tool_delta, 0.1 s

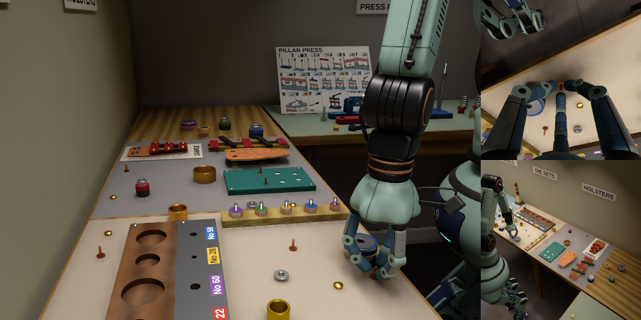R 208 357 521, 0 100 0, -74 0 -67, 13, tips 0 -15 146, 13 7 147, -13 7 146. Base. Camera 379, 0 33 94, 100 0 0

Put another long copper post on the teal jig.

R500500503500500500492t500503500i495498500m504498500 B500500500
